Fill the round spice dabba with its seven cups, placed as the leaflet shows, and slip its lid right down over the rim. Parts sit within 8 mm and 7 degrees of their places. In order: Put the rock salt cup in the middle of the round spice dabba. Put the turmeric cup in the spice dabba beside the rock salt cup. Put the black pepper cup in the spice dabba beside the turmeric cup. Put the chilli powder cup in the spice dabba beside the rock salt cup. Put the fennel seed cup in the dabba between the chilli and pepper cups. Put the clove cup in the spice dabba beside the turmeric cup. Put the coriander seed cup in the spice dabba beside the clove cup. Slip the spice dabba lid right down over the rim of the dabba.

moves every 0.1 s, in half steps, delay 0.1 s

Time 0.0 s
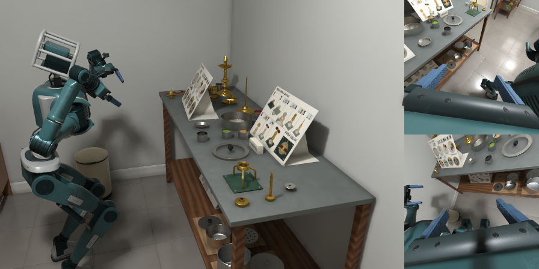C523 R402622633535564569566535434110e350648566 L376639744557562447427509432110e320662815

hold
R500496500 L500496500
R500482500e500484500 L500484500e500484500
R500466500e500466500 L500468500e500468500
R500456500e502456501 L500454500e502456501
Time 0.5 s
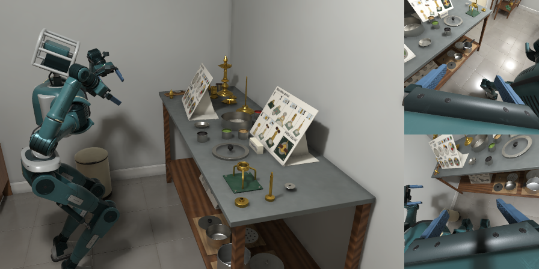C523 R402619633535564569566535434110e350647566 L376637744557563447427509432110e320660815

R500454500e504456499 L500452500e504454499
R500454500e504456499 L500454500e502456499
R500454500e500454500 L500454500e500456500
R500458500e498456499 L500458500e498456499
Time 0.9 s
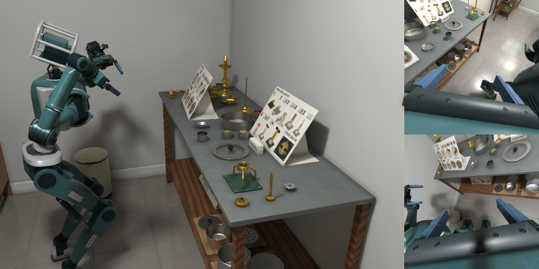C523 R402609633535564569566535434110e351637566 L376626744557563447427509432110e321650815

R500458500e498458499 L500458500e498456499
R500460500e498458499 L500460500e498458501
R500468500e496466501 L500468500e496466501
R500482500e494480500 L500482500e496480501
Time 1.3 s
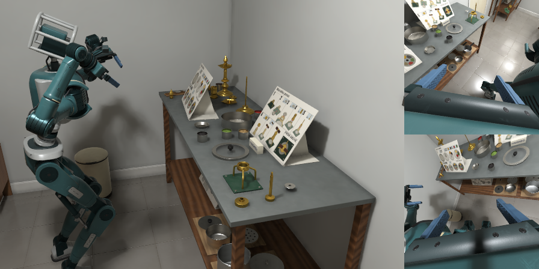C523 R402600633535564569566535434110e351627566 L376617744557563447427509432110e321641815

hold
hold
hold
hold
hold
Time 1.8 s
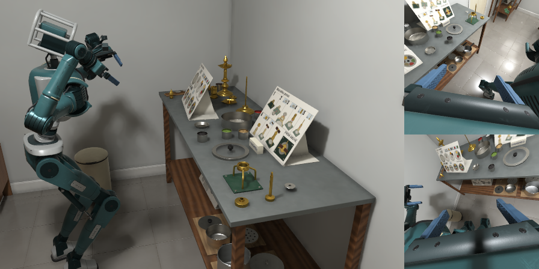C523 R402598633535564569566535434110e350625566 L376616744557563447427509432110e320638815

B505501503
B513502508
B523504513
B531506517
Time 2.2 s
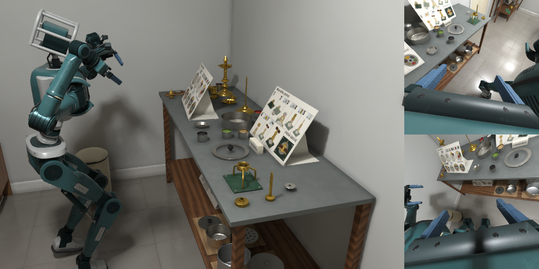C523 R405598636534563570567535435110e353625568 L378615747558562448429509431110e320638817

B539508522
B545509526
B551510530
B557512533
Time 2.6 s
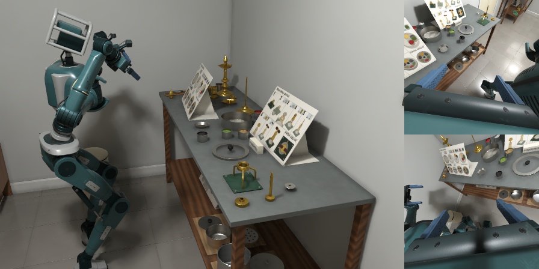C523 R422598655529563572572535440110e373625582 L387616764562563452434509426110e324638828

B561513536
B564514537
B566514538
B567514539
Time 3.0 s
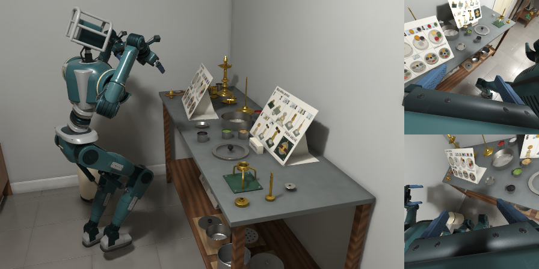C523 R445598687521563574578535448110e403624608 L398616791567563459442509419110e328638847

B567514539
B566514538
B563513537
B559513535
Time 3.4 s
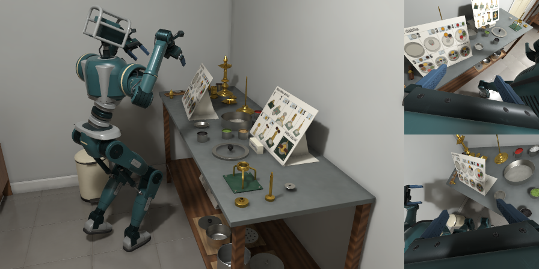C523 R466598724512564576584535458110e434624640 L407616821571563468452509413110e331638869

B554512532
B549510529
B543508525
B536507520
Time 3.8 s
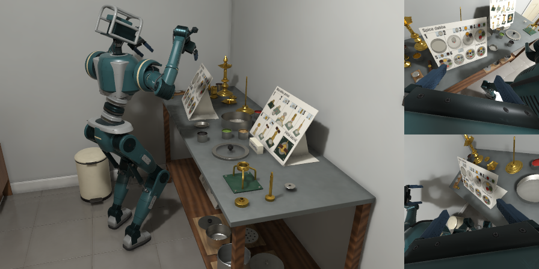C523 R479598755504564577587535466110e456624670 L410616846574562474461509408110e330638887

B527505516
B519503511
B510502506
hold
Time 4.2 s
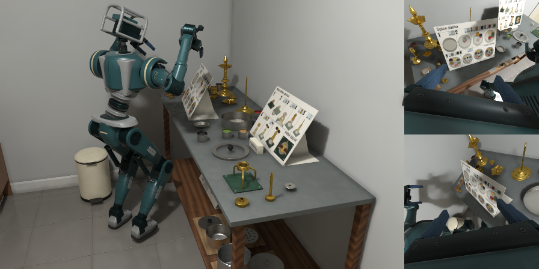C523 R484598769501564577589535470110e466624686 L412616858575562478465509407110e330638896

hold
hold
hold
hold
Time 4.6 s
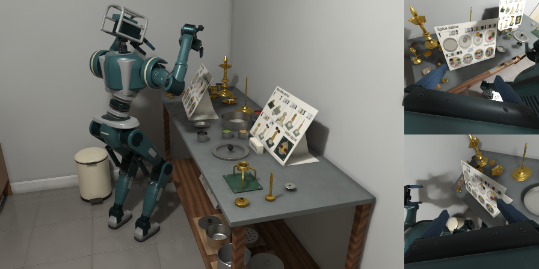C523 R484598769501564577589535470110e466624687 L412616857575563478465509407110e330638897

hold
hold
R517512499497506500466
R535526500496512499500
R557540501493518499500
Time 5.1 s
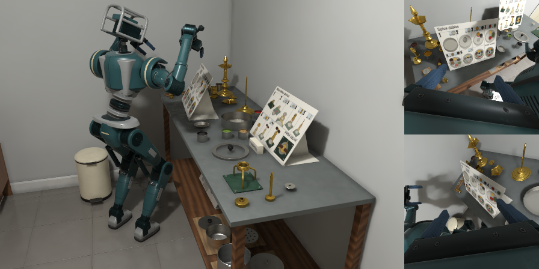C523 R485599769502564577588535468105e466625687 L412616858575563478465509407110e330638897

R572552498489524498500
R582560499489528498500
R585562499489530498500
R586562498487532499500
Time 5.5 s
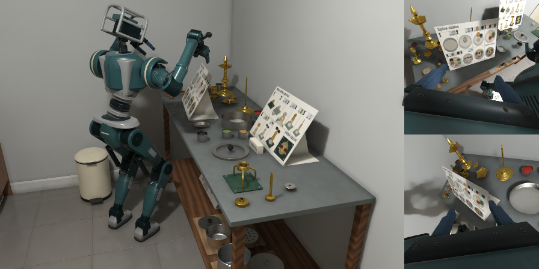C523 R500610770515569571582532452076e463625686 L412616858575563478465509407110e330638897

R586562498487532499500
R585564497487530499500
R585564497487530499500
R583564498489530500500e526480513
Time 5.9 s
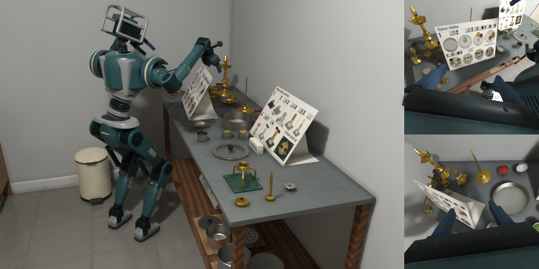C523 R519624769530575559568526432076e463620686 L412616858575563478465509407110e330638897

R583564498487530502500
R583564498489530503500
R582564497489530503500
R582564497489530503500
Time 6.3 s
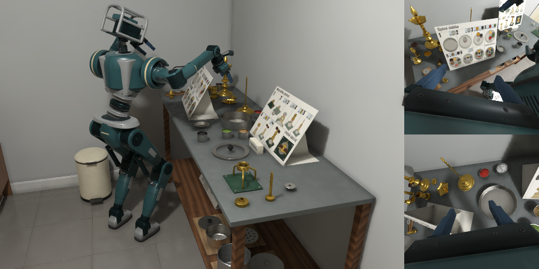C523 R537638769540580544551521416076e470616689 L412616858575563478465509407110e330638897

R581564498489530503500
R581566498489530503500
R581566498490530505500
R579566497490530505500
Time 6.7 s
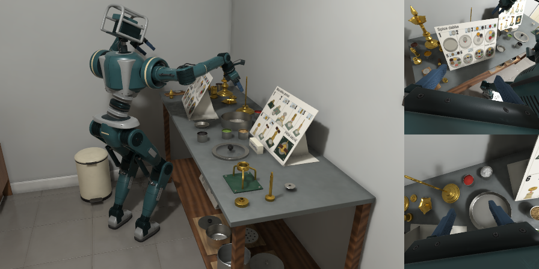C523 R555652768545585527530514406076e481613697 L412616858575563478465509407110e330638897

R579566497490530505500
R578566498492530506500
R578566498492530506500
R578566498492530506500
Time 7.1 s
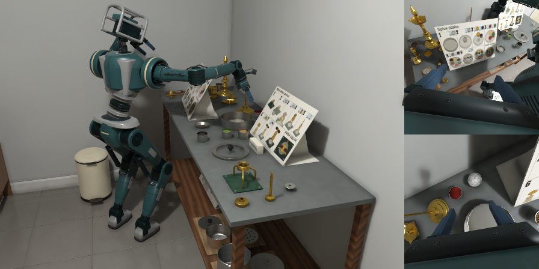C523 R572666768545589512508509401076e495618708 L412616858575563478465509407110e330638897

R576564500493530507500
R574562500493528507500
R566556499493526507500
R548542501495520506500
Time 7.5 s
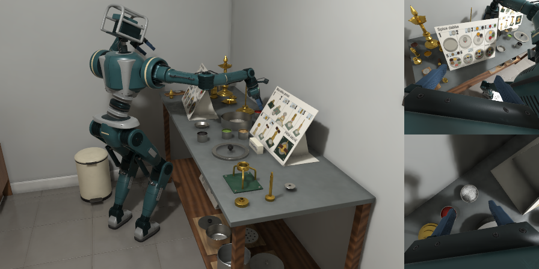C523 R589680767540592498486503401076e506629724 L412616858575563478465509407110e330638897

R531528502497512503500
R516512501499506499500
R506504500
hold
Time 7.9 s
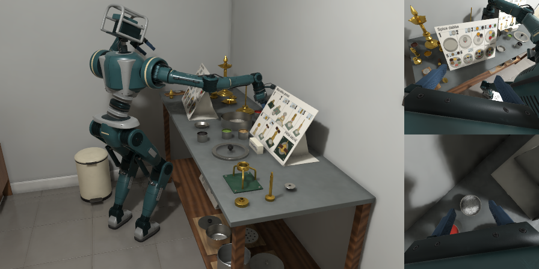C523 R596687767536593491476500403076e510635736 L412616858575563478465509407110e330638897

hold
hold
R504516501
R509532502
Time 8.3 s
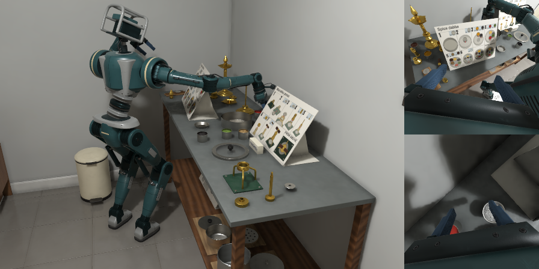C523 R596687767537593491476500403076e510635736 L412616858575563478465509407110e330638897

R510542504
R507544501500500500492
R503538500
R501530499
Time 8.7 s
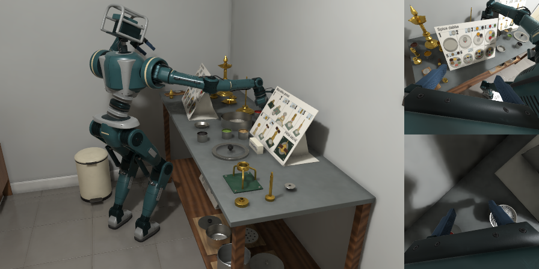C523 R598696768537593491476500403075e511639740 L412616858575563478465509407110e330638897

R501518501
hold
hold
R499500499500500500482
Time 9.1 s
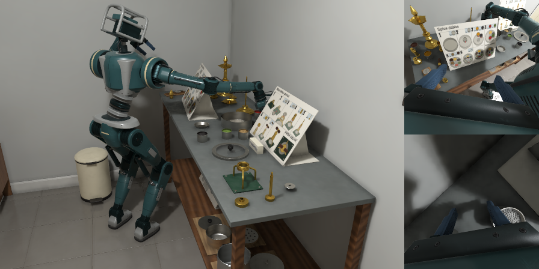C523 R599700768537593491476500403068e511640741 L412616858575563478465509407110e330638897

hold
R500500500
hold
hold
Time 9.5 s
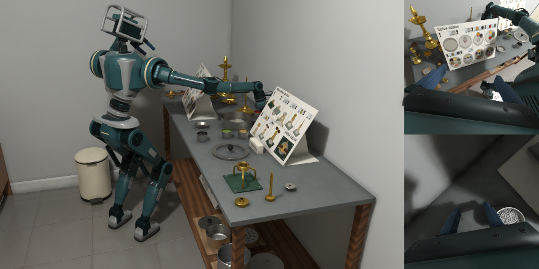C523 R598700768537593491476500403050e511640741 L412616858575563478465509407110e330638897

hold
R500498500500500500527
hold
hold
R503500500
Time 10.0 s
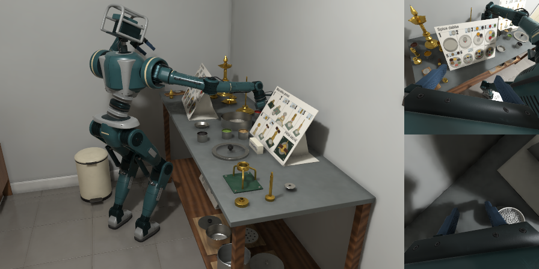C523 R598700768537593491476500403064e511640741 L412616858575563478465509407110e330638897

hold
hold
hold
hold
R496486499
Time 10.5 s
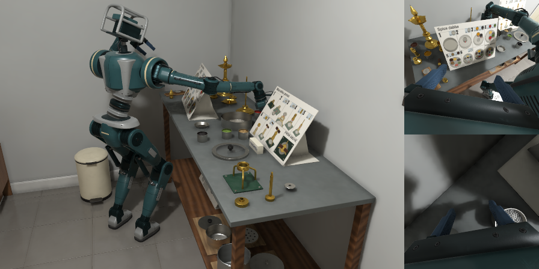C523 R599700768537593491476500403077e511640742 L412616858575563478465509407110e330638897

R493470499
R493458499
R493454499
R493460499
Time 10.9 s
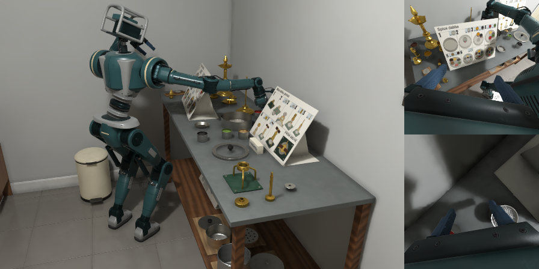C523 R597693768537593491476500403077e510638739 L412616858575563478465509407110e330638897

R493470499
hold
R500496500
hold
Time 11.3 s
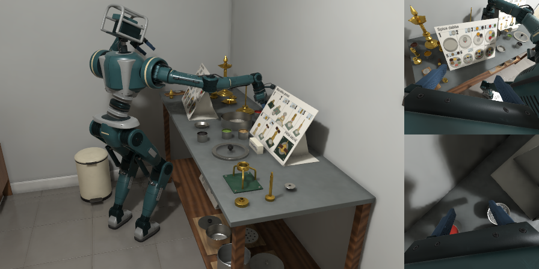C523 R596687767537593491476500403077e510635736 L412616858575563478465509407110e330638897

hold
hold
R506504503
R509504505
R506502505
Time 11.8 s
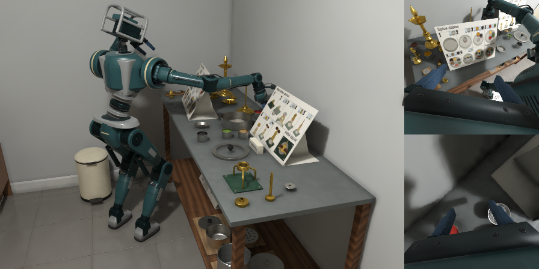C523 R597688767537593491476500403077e510636737 L412616858575563478465509407110e330638897

hold
R501500499
hold
hold
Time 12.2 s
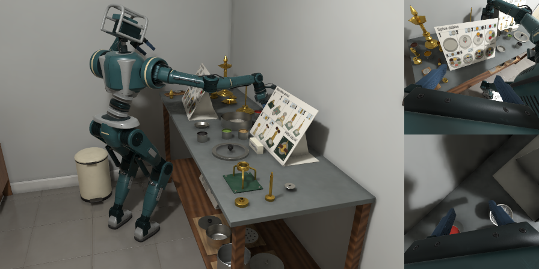C523 R598688768536593491476500403077e511636739 L412616858575563478465509407110e330638897

hold
R494498500501494501500
R490496499502486504500
R483492498502476507500
